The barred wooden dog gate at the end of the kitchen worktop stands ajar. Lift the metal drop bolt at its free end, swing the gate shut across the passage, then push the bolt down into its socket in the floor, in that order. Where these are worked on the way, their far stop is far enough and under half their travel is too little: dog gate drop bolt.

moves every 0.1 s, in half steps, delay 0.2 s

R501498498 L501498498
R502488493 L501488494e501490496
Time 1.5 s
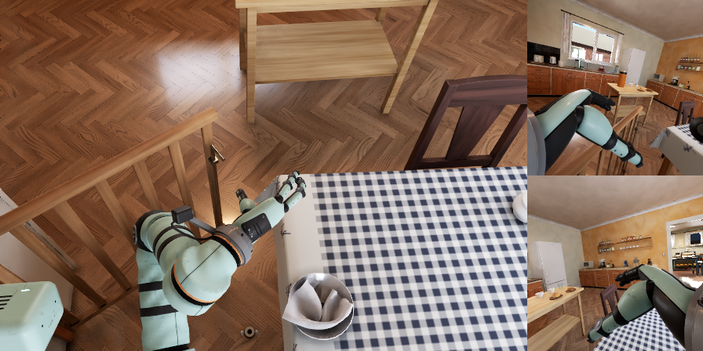C558 R509648336509547588592463510081t513490603i518589604m503590605e456690332 L368674327585549517508519402080t513510603i518411604m503411605e281696260

R503470489502500500500e524492496 L502470489502500500500e502466483
R503454485e537486493 L502452489e504448481
R503450489502500501500e539486491 L504446491502500501500e504446491
R504456499e541494492 L501454498e504456499
R502470508498500500500e541502492 L499470506498500500500e502462500
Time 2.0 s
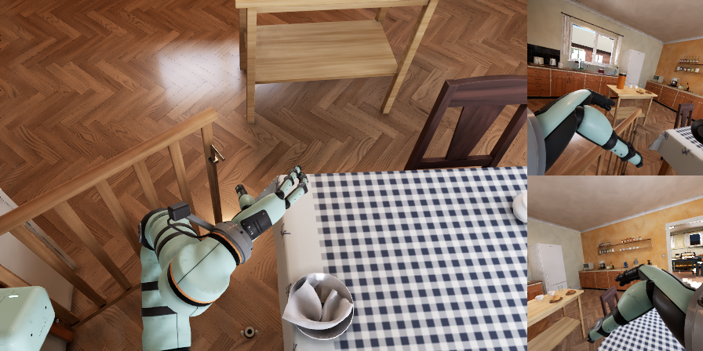C558 R509637333509545589592463510081t513490603i518589604m503590605e462685330 L368663325585549518508521403080t513510603i518411604m503411605e281686256

R499486513e535514493 L500488510e502476501
R500498508498498500500e522516499 L499500506498498500500
R500502502
L500498498500500500500
hold
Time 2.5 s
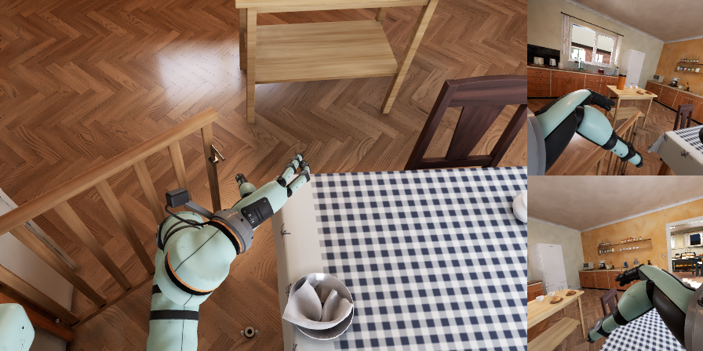C558 R509636336509547588592463511081t513490603i518589604m503590605e468686328 L368662327585549517508519402080t513510603i518411604m503411605e282680255

L501494496
R503498495497498495500t500505501i500495501m500495500
R502502501486496485500t500510501i500490501m500489500e492506500
R502506508477492473500t500511501i500488501m500488500e475504500
R499508513468488460500t500513500i500488500m500488500e456502498
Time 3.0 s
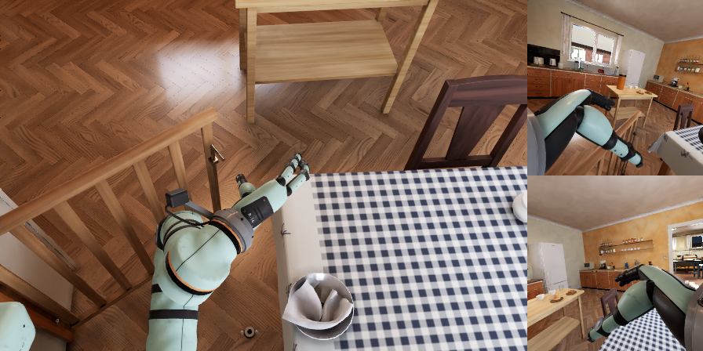C558 R509636336510552585589457516073t513496605i518582606m503583605e467685328 L368662327585549517508519402080t513510603i518411604m503411605e282680255

R498512517459486450500t500512500i500489500m500488500e454504497
R497516521453482441500t500511500i500489500m500488500e470510497
R497522523449478434500t500513500i500489500m500488500e482522500
R498524525449478432500t500504500i500499500m500499500
R496524526449476432500t501513498i500493499m500497499
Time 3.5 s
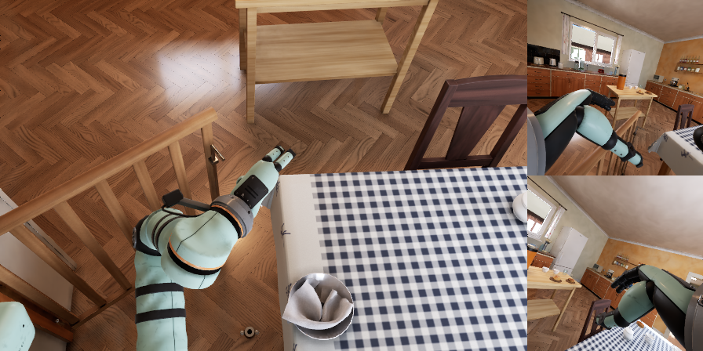C558 R509642341530572563556433549043t513511605i518566606m503567605e457686327 L368662327585549517508519402080t513510603i518411604m503411605e282680255

R496526526448474430500t500501500i500496500m500496500 L501496498
R495528524451472432500t500503500m500495500
R494530524451472432500i500499500m500500501
R494530524451470432500t501513497i500491498m500497499
R494532524451468434500t500501500i500499500m500499500e493534498
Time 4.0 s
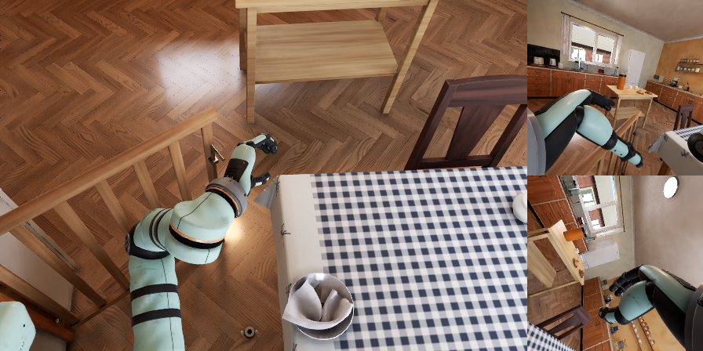C558 R508650348565564540496451587031t513518604i518561605m503562605e452693327 L368662327585549517508519402080t513510603i518411604m503411605e282680255

R494532524451470434500i500501500m500498500
R495534524451468434500t499494501
R495536524451468434500
R493534522451468434500
R493536522451466434500
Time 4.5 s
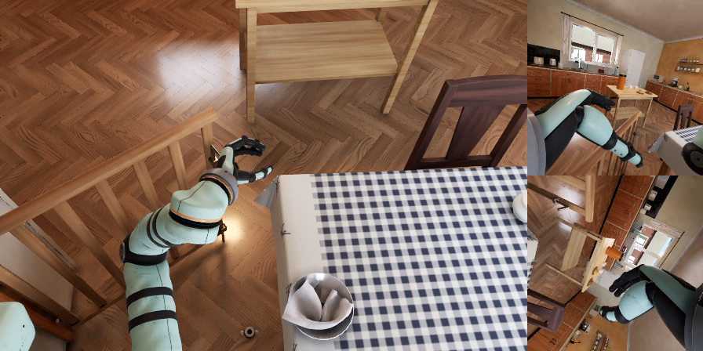C558 R506660357587528541453520586029t513519604i518560605m504561605e447701325 L368662327585549517508519402080t513510603i518411604m503411605e282680255

R493536522451466434500
R494536524451468434500
R494538524451468434500
R492538525451468434500
R492538525451468434500e515556492
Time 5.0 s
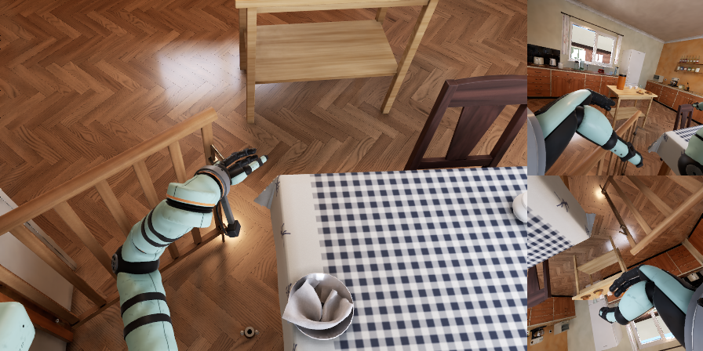C558 R504670365578498563465582546030t513518604i518560605m504561605e442710322 L368662327585549517508519402080t513510603i518411604m503411605e282680255

R491538523451468434500e536568495
R492540525453468433500e545572491
R490540527453468433500e555572489
R490540527452470431500e567572486
R488542528454470431500e578570481
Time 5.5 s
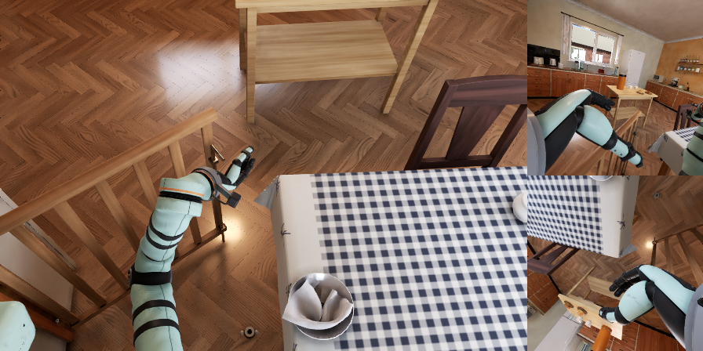C558 R499682374550491586521598498030t513518604i518560605m504561605e451727320 L368662327585549517508519402080t513510603i518411604m503411605e282680255

R486544528457468432500e574562476
R484546529456468430500e559556471
R482548529456470430500e550550469
R480550529458470430500
R479550532458468430500
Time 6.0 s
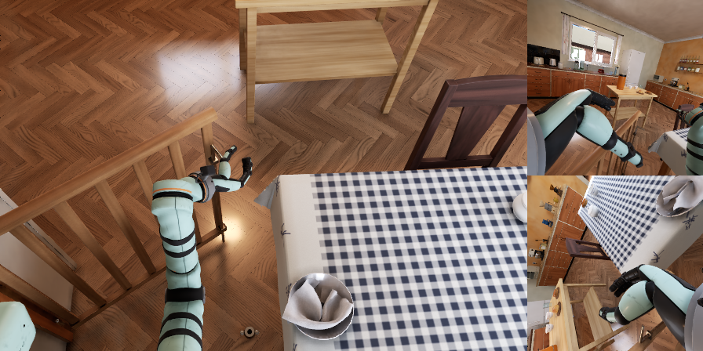C558 R494695382524505597576561477030t513518604i518561605m504561605e468744313 L368662327585549517508519402080t513510603i518411604m503411605e282680255

R477552532458468428500
R475556533460468427500
R474560535460468429500
R472562536460466429500
R471564534461466431500
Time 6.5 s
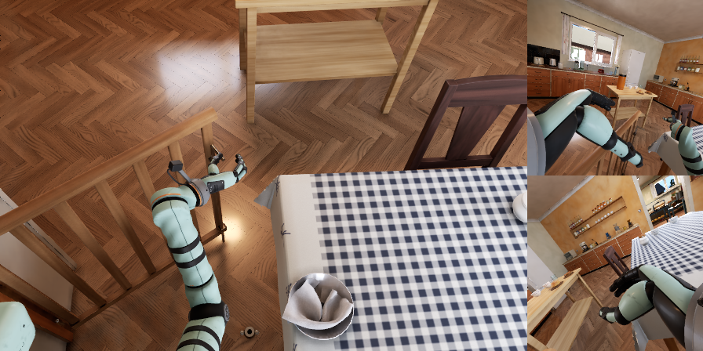C558 R485714393509538592598482498030t513518604i518561605m503561605e481752305 L368662327585549517508519402080t513510603i518411604m503411605e282680255

R471564534461468433500
R473560533465472441500
R476552528472476451500
R480540521478480462500
R485528514483484471500
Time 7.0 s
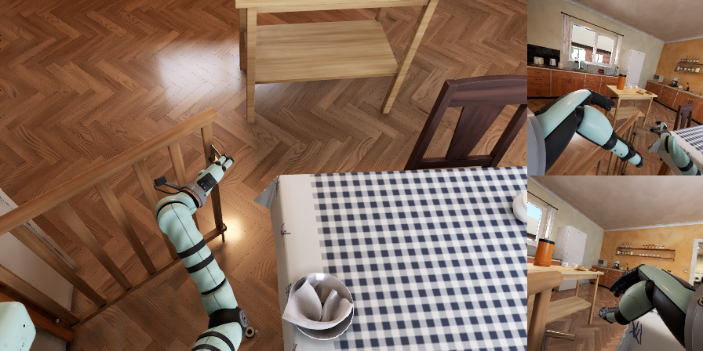C558 R479731401515560579572439532030t513518604i518561605m503561605e491753302 L368662327585549517508519402080t513510603i518411604m503411605e282680255

R492516508489490482500
R497506503
R500498500498498500500
hold
hold
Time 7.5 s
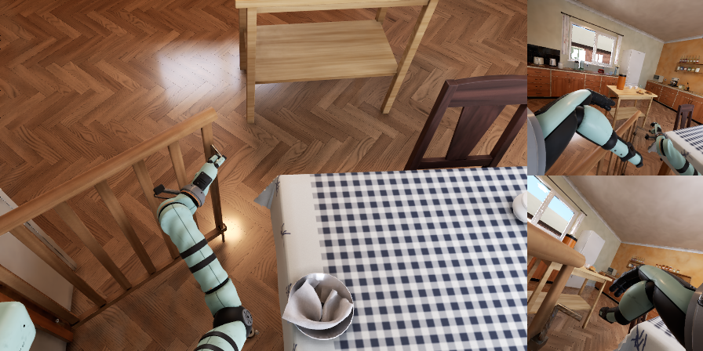C558 R476737404518564574559432544030t513518604i518561605m503561605e493752302 L368662327585549517508519402080t513510603i518411604m503411605e282680255

R501508512t500502500m500499500
R500524527t501506499i500497499m500497499
R499536539t500502500i500499500m500499500
R501544547t500499500
R504546550
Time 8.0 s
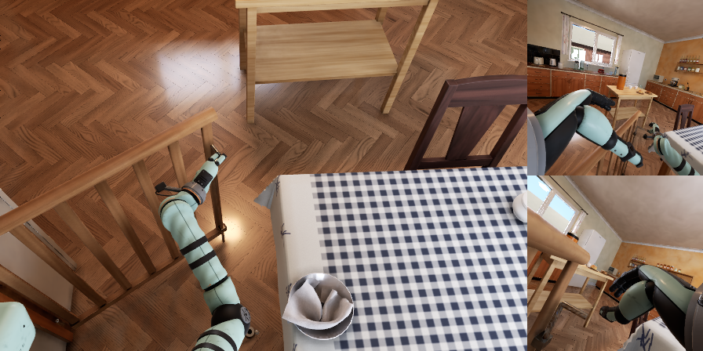C558 R476742410518564574560433544025t513522604i518559605m504559605e490751304 L368662327585549517508519402080t513510603i518411604m503411605e282680255

R505544548
R506536542
R507528535t500502500i500498500m500497500
R507522529t500504500i500496500m500495500
R508520523m500495500
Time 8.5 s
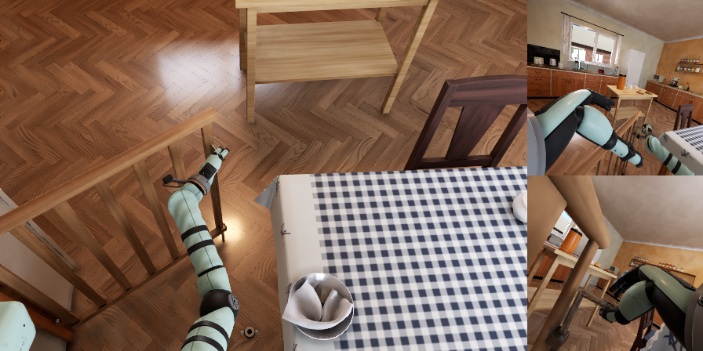C558 R477754423518564574559433544027t513519604i518559605m504559605e483746310 L368662327585549517508519402080t513510603i518411604m503411605e282680255

R506512515t500503500i500496500m500495500
R504504509t500503500i500496500m500495500
R502502501t500503500i500496500m500495500
Rt500503500i500496500m500495500
R501496498t500503500i500496500m500495500
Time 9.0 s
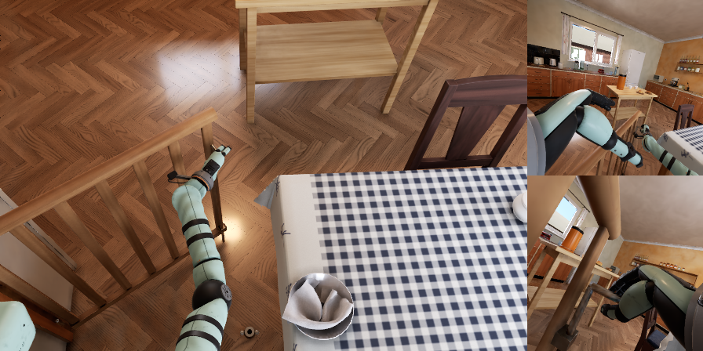C558 R478759427518564574560433544014t513525604i518553605m504551605e480743313 L368662327585549517508519402080t513510603i518411604m503411605e282680255

Rt500503500i500496500m500494500
Rt500503500i500495500m500494499
Rt500504500i500495500m500495499
R501490496t500504500i500495500m500497500
R501478498t500504500i500495500
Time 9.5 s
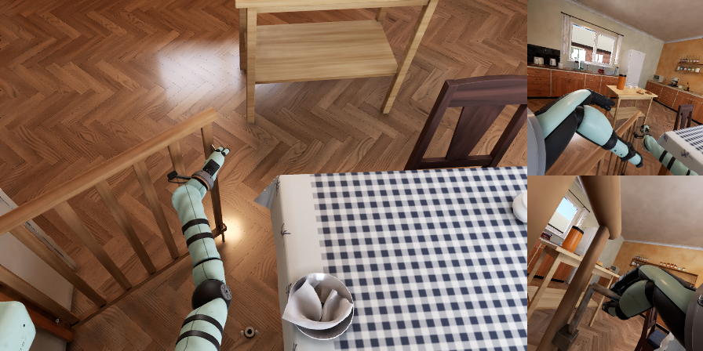C558 R479758428518564574559433544004t513528604i518547605m504543605e480743313 L368662327585549517508519402080t513510603i518411604m503411605e282680255

R501466498t500504500i500496500
R501456498t501506498i500497498m500499499
R501454496t503518493i499492495m500496497
R501460496t504529487i499486492m501492495
R501470496t505532484i498483490m501491495
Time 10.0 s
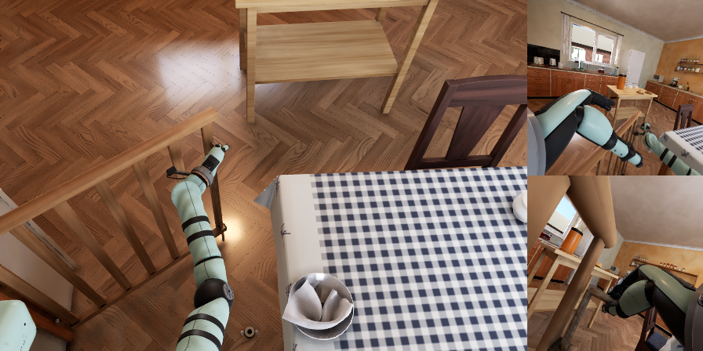C558 R479751428518564574559433544000t512528605i518541604m504541604e482742313 L368662327585549517508519402080t513510603i518411604m503411605e282680255

R501480496t504527487
Rt503524487m500495497
Rt503525487i498483490
Rt503526487i498483491m501496498
R502490491
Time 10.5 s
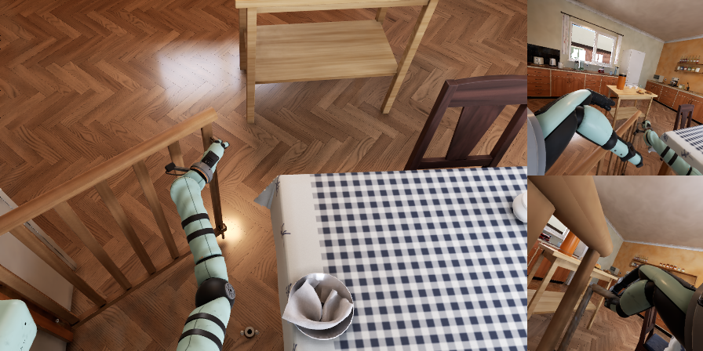C558 R479748428518564574560433544000t513534603i518540603m503536602e482742314 L368662328585549517508519402080t513510603i518411604m503411605e282680255

R509490477502502500500e513504495
R518490463500506500500e525516484
R526492446500508500500e529526474
R533492432500512500500
R537490417500514500500i498482490
R539492406500516500500
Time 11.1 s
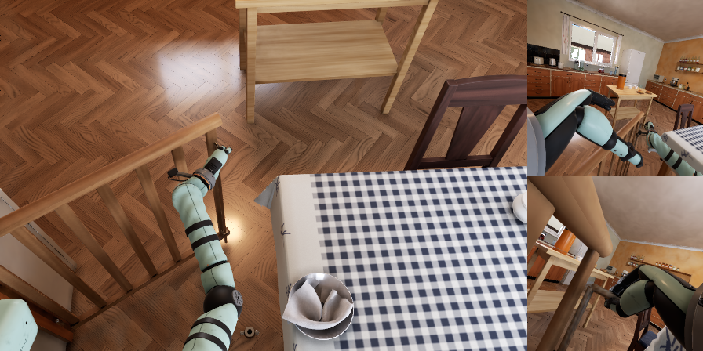C558 R485748417523564573562432539000t513533603i517540604m504535602e490748307 L368661328585549517508519402080t513510603i518411604m503411605e282680254

R538488400500518500500
R535488397500518500500
R531488398500518498500
R526488397500518498500
R522488396500518500500
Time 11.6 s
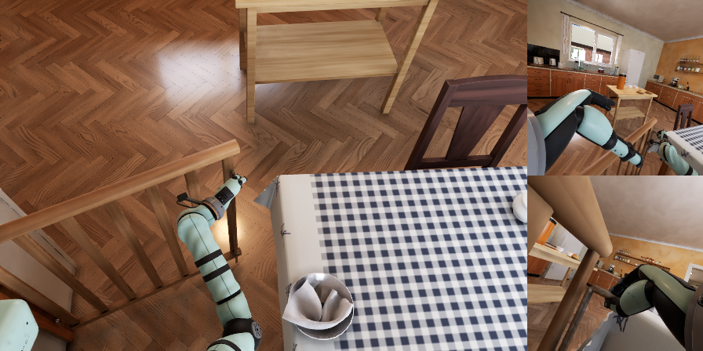C558 R496748390534564569568433529000t512533603i517540604m504535602e500758290 L368662328585549517508519402080t513510603i518411604m503411605e282680254

R520488394500520500500
R517488393500520498500
R513488392500518498500
R509488393500518498500e484528434
R505490394500518500500
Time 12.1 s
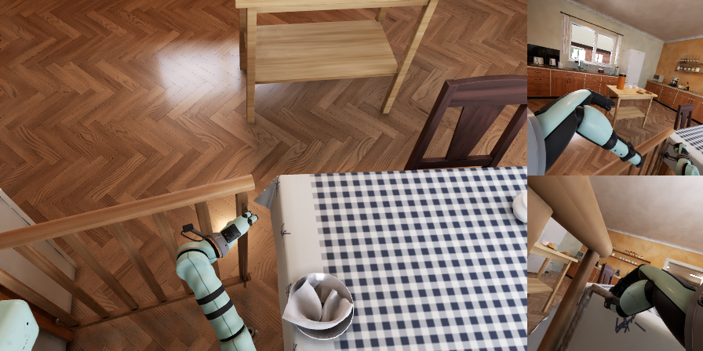C558 R503748365544564563572433518000t512533604i517541604m504535602e501767271 L368661328585549517508519402080t513510603i518411604m503411605e282680255

R500490397500518500500
R498488406500518498500t503527487i498481489m500496498
R495488421498514499500
R493490436498512499500
R493490452500510500500
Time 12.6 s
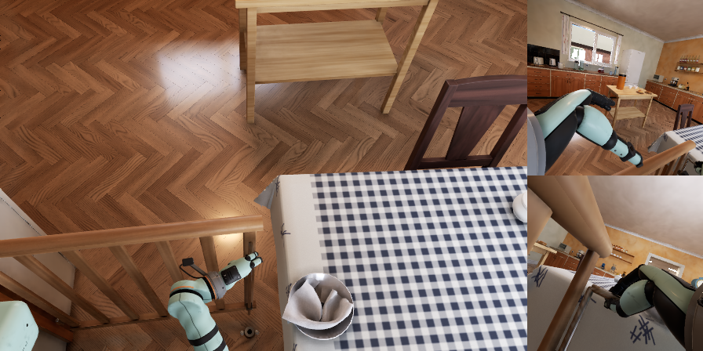C558 R505748336553564555574433507000t512533604i517540604m504535602e494773252 L368662328585549517508519402080t513510603i518411604m503411605e282680255

R493488465500506500500
R493490473500504498500
R493490479
R493488481500502500500
R492490483500502500500
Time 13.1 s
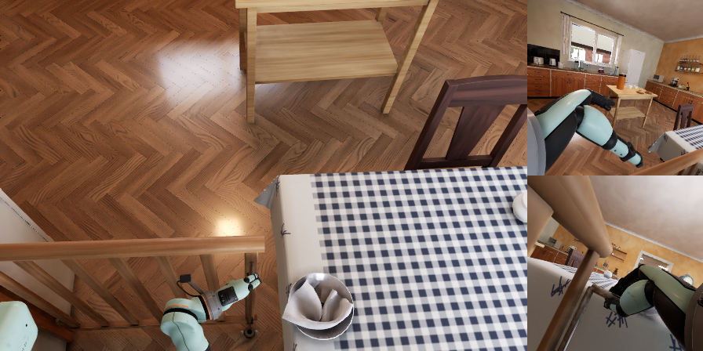C558 R505748328557564552574432503000t512533604i517540604m505535602e490774244 L368662328585549517508519402080t513510603i518411604m503411605e282680255

R492490485500502500500
R492488485500502500500
R492488483
R491488482t501527486m500496497e499500494
R492488483t504529484i498482490e500500498
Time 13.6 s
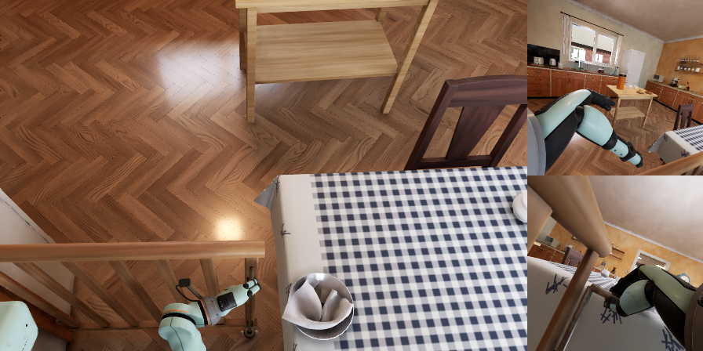C558 R505748325558564551574433501000t513533604i518541604m505535602e488774242 L368662328585549517508519402080t513510603i518411604m503411605e282680255

hold
hold
hold
R494500491
R494514491500500500500
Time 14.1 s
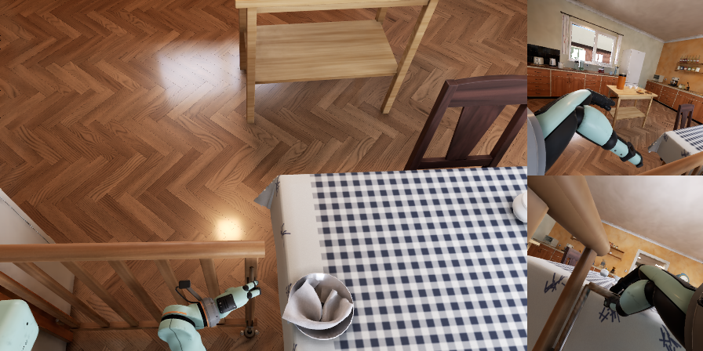C558 R505748324558564551574433501000t514534604i518541605m504534601e489774242 L368662328585549517508519402080t513510603i518411604m503411605e282680255

R494526493t503526486i498479489
R495536497t503521489i497476487
R495538497i497474486m500497499
R497534497
R497524497
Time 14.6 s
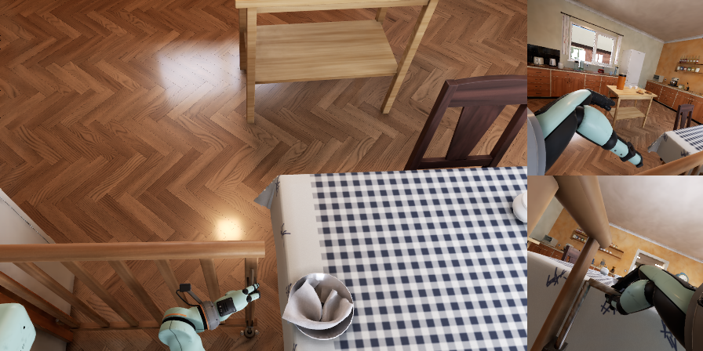C558 R505755323558564551574433501000t514540602i518545606m504533601e492773238 L368662327585549517508519402080t513510603i518411604m503411605e282680255

R495518497t503522488m500496498
R495510497
R495504497m500497498
Rt503521488i497473485
hold
